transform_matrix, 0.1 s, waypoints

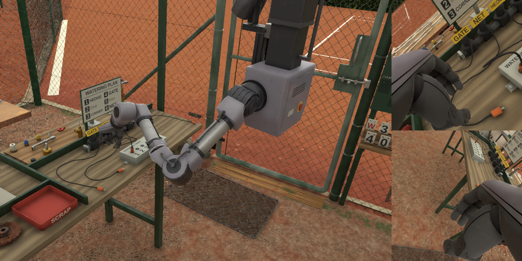R 398 -600 165, -4 1 -100, 21 98 1, 33, tips 15 23 124, 23 71 125, 5 70 125, -11 40 66, -27 38 59. L 509 450 164, 0 -4 -100, -100 0 0, 32, tips 15 -23 124, 23 -71 125, 5 -70 125, -11 -40 66, -27 -38 59. Base. Camera -507 1217 893, 53 -71 -46, -78 -63 7
right matrix: -0.977 0.210 -0.036 0.398 0.209 0.978 0.014 -0.600 0.038 0.006 -0.999 0.165; gripper: 0.033; thumb: 0.015 0.023 0.124; index: 0.023 0.071 0.125; middle: 0.005 0.070 0.125; ring: -0.011 0.040 0.066; little: -0.027 0.038 0.059
left matrix: 0.002 -1.000 0.001 0.509 -0.999 -0.002 -0.036 0.450 0.036 -0.001 -0.999 0.164; gripper: 0.032; thumb: 0.015 -0.023 0.124; index: 0.023 -0.071 0.125; middle: 0.005 -0.070 0.125; ring: -0.011 -0.040 0.066; little: -0.027 -0.038 0.059
base: 0.000 0.000 0.000

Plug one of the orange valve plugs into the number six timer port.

right matrix: -0.978 0.206 -0.036 0.398 0.206 0.978 0.017 -0.597 0.038 0.009 -0.999 0.164; index: 0.022 0.071 0.125; ring: -0.012 0.040 0.065; little: -0.028 0.039 0.058
left matrix: 0.006 -1.000 0.003 0.509 -0.999 -0.006 -0.035 0.453 0.035 -0.003 -0.999 0.166; gripper: 0.033; thumb: 0.015 -0.022 0.124; index: 0.023 -0.070 0.125; little: -0.027 -0.037 0.059
base: 0.000 -0.007 -0.008
